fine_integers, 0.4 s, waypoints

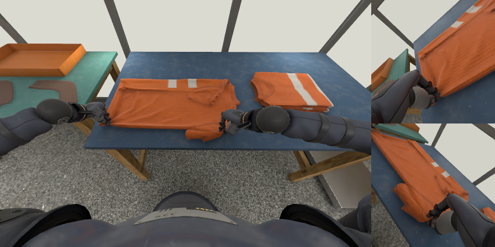R 414 -158 850, -1 8 -100, 93 35 2, 0, tips 15 38 125, 24 50 126, 6 48 125, -10 43 56, -22 42 51. L 467 351 839, 1 0 -100, -100 0 -1, 0, tips 15 -39 125, 24 -47 124, 6 -46 125, -10 -43 56, -22 -42 51. Base. Head 0 55. Camera 122 0 1315, 57 0 -82, 0 -100 0
41411,-15800,85004,-17510,-25395,-876,0,1487,3797,12460,2444,4998,12566,617,4807,12546,-1035,4305,5571,-2190,4171,5094,46725,35142,83863,-22105,22185,-72,0,1498,-3946,12527,2415,-4653,12450,597,-4561,12459,-1008,-4259,5572,-2185,-4216,5082,0,0,0,-7,9610

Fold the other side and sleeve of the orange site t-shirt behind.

41534,-15779,85732,-17525,-25094,-732,0,1954,7259,10700,1789,3104,11666,400,3188,11515,-1056,4269,5579,-2129,4100,5121,46769,35134,84331,-22084,22342,25,0,1971,-7654,10664,1746,-3114,11706,394,-3133,11524,-1061,-4210,5603,-2143,-4217,5074,-22,0,-1,-11,9609
